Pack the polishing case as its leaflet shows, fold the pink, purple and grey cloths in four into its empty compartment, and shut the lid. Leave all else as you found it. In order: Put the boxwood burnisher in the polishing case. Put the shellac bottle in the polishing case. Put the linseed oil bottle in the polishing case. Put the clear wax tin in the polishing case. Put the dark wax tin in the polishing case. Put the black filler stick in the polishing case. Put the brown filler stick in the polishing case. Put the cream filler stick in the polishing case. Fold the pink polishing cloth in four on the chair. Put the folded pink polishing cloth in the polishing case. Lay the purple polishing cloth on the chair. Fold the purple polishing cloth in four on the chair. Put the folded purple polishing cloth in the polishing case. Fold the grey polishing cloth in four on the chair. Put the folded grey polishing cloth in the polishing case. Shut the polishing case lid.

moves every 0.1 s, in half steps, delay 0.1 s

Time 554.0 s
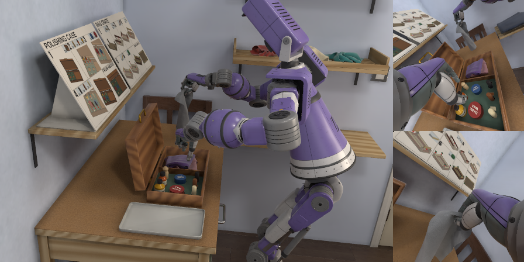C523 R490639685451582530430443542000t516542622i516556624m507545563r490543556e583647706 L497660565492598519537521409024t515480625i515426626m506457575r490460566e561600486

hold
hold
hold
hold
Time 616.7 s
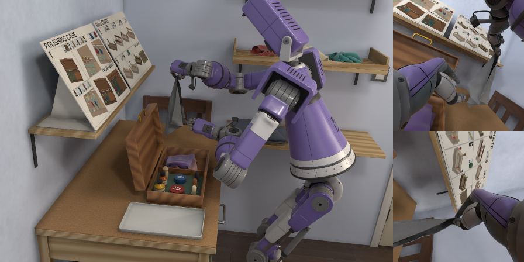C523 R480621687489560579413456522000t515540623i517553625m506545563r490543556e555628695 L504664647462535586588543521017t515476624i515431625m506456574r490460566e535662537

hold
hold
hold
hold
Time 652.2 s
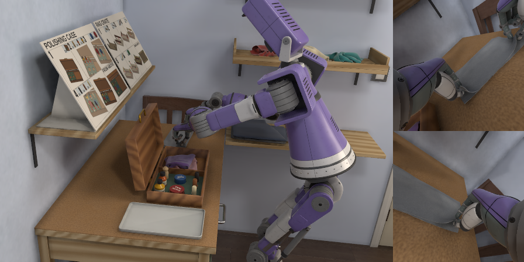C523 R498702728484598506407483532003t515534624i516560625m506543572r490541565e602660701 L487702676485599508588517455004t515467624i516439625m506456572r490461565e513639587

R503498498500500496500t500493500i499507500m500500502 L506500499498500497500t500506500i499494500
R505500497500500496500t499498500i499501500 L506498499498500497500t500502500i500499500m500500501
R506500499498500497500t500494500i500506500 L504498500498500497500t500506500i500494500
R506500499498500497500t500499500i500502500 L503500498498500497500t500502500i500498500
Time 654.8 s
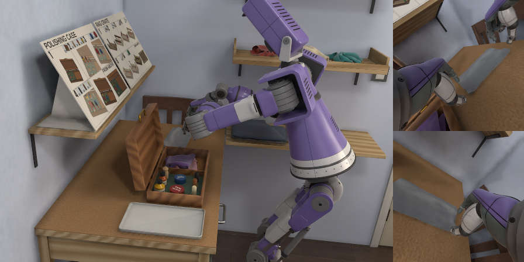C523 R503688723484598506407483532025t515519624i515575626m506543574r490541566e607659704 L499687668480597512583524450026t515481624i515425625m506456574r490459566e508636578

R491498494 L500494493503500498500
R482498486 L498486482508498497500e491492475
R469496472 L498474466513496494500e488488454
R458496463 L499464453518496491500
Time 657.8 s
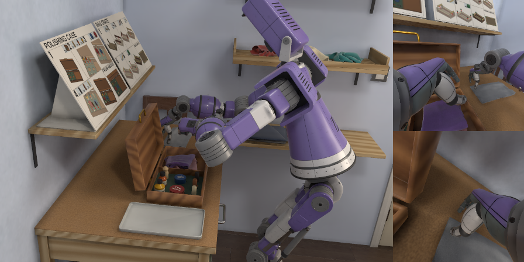C523 R465703680504600499402504521029t515517624i515577626m506543574r490541566e562653677 L496668634494572569595526482026t515481624i515425625m506456574r490459566e519633521

R502514499
R506510499
R509510499
R511510498
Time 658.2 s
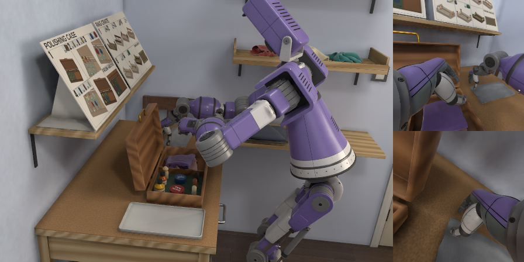C523 R465704679502600500402502521029t515517624i515578626m506543574r490541566e563654677 L497668634494572569595526482026t515481624i515425625m506456574r490459566e519633521

R513510499500500496500i500499500
R513510499
R513510499i501495499
Ri501493499
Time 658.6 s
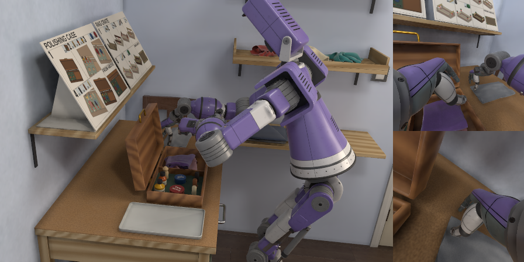C523 R466704679502600500402502521031t515517624i514583626m506543574r490541566e564655677 L496668634494572569595526482026t515481624i515425625m506456574r490459566e519633521

R509510499i501491499
R507508500i501492500
Rt501498500i501492500
Ri501493500
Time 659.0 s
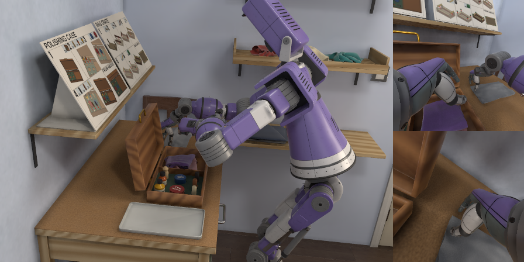C523 R467704679503600499402503521029t515517624i515578625m506543574r490541566e565656677 L496668634494572569595526482026t515481624i515425625m506456574r490459566e519633521

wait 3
R507508500500500496500t500501500i500498500
R510508501499500494500t500506500i501494500m500500499r500500499
R512508500t500512498i501488498m500500497r500500497
R512508500t500512498i501486498
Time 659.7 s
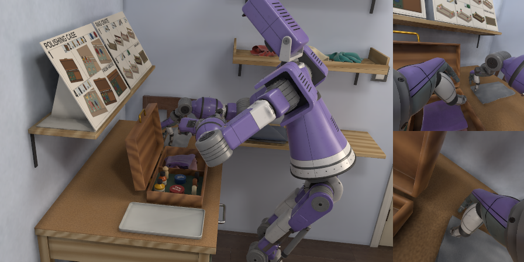C523 R468704679504600499402504521026t515519624i515578625m506543574r490541566e565656678 L496668634494572569595526482026t515481624i515425625m506456574r490459566e519633521

R512508500501500494500t501515497i502481497m500500497r500500497
R509506499t501510498i502487498m500500497r500500497
R507504500499500494500t501511498i502487497m500500497
R507502500t501510498i501489497m500500497r500500497
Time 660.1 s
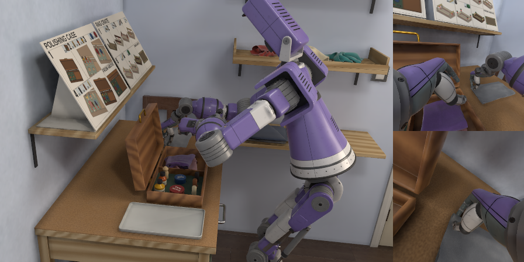C523 R469704678506600499402506521002t516535621i517560623m507543569r490541561e565656678 L496668634494572569595526482026t515481624i515425625m506456574r490459566e519633521

R506502499t501510497i501490497m500500497
R506502499501500497500t501509498i501492498m500500497r500501497
R506504499500500496500t501510497i501492498m500500497r500501497
R506504499499500494500
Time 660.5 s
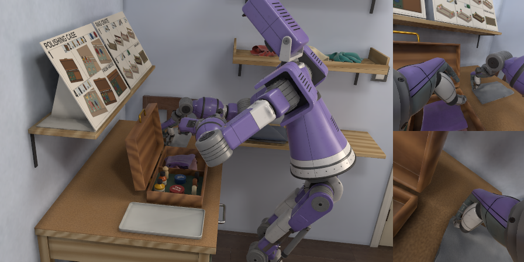C523 R471704678508600499403508521000t516539621i517554622m507544566r490541558e565656678 L496668634494572569595526482026t515481624i515425625m506456574r490459566e519633521

R506504499499500494500t501511497i501490497m500501498r500501498
R506504499499500494500t501512496
R506506499t501513496i501489496m500501499r500501499
R504506500501500497500t501514495
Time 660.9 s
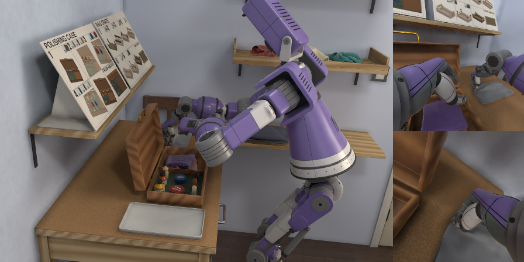C523 R472704678512599498403513521000t516538622i517554623m507544563r490543556e565656678 L497668634494572569595526482026t515481624i515425625m506456574r490459566e519633521

R506504499i502488496
R506504499499500498500
hold
Rt502515495i503487495
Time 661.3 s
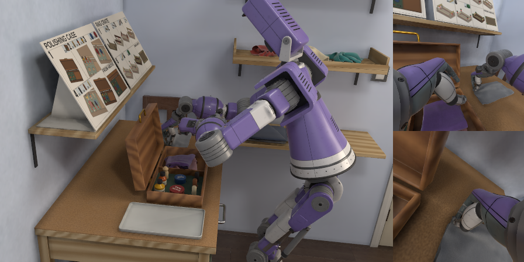C523 R473704678513599497403513521000t515538622i517554623m507545563r490543555e565656678 L496668634494572569595526482026t515481624i515425625m506456574r490459566e519633521

hold
hold
Rt501516494i501486494
Ri500486494
hold
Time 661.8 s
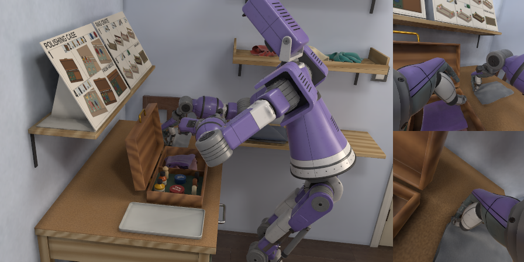C523 R473704678513599497403513521000t517539623i519554624m507545563r490543555e565656678 L497668634494572569595526482026t515481624i515425625m506456574r490459566e519633521

R503502498498500501500
R503496501
R504488502495500503500t502516494
R505480504493500507500
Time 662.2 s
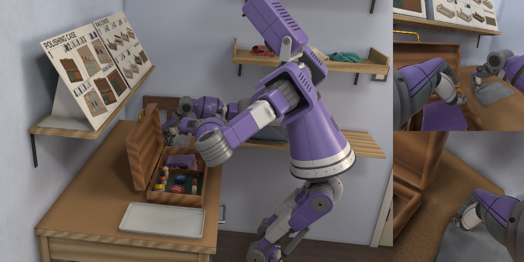C523 R473703678512599496403513521000t515539623i517554624m507545563r490543555e566657679 L496668634494572569595526482026t515481624i515425625m506456574r490459566e519633521

R503476505491502508500e517502523
R503474505491502508500e515498528
R506472506491500508500
R510472508489500509500i503485494
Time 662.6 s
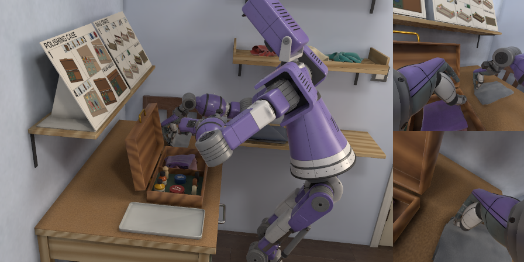C523 R474698679506599490402508521000t515539623i517554624m507545563r490543555e570657684 L496668634494572569595526482026t515481624i515425625m506456574r490459566e518633521

R509472511486500508500
R510472513484500508500 L500502500
R515472517481500507500t501517494
R516470518478500507500
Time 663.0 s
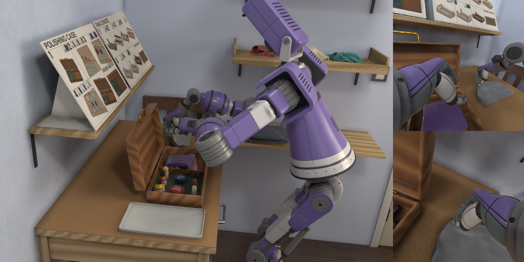C523 R476692680499598479402504520000t517539623i519553624m507545563r490543555e575658687 L496668634494572569595526482026t515481624i515425625m506456574r490459566e519633521

R517470520478500507500i501485493
R517472520476500508500t501517493
R515472521478500509500i501484493
R515470521478502509500
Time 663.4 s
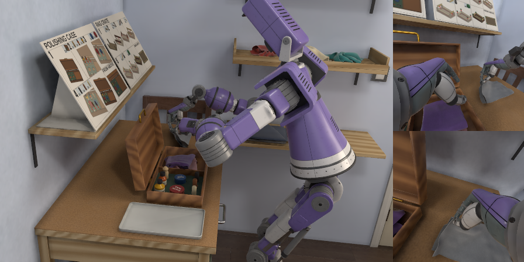C523 R480685684493593463402501520000t517539624i519554624m507545563r490543555e580659691 L496668634494572569595526482026t515481624i515425625m506456574r490459566e519633521

R517470520478500507500
R518470522478500507500
R517472520478500507500
R516476518481500507500
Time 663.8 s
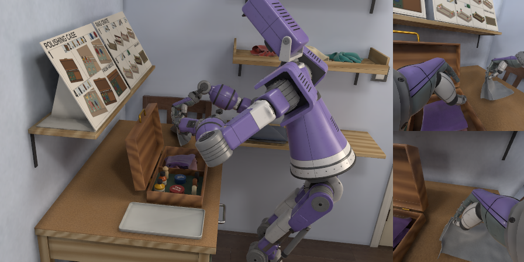C523 R483678688488585448402498520000t517539624i519554624m507545563r490543555e584659694 L496668634494572569595526482026t515481624i515425625m506456574r490459566e519633521

R512482511486500504500
R507488507490500504500
R503494505
hold
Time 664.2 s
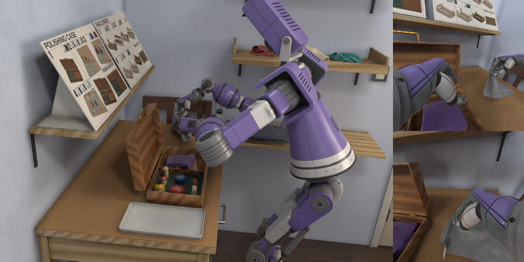C523 R486674690484579441402496521000t517539624i519554624m507545563r490543555e585660695 L496668634494572569595526482026t515481624i515425625m506456574r490459566e519633521

hold
hold
hold
L499502506501498497500
L499504513504494495500t501501500i500499500
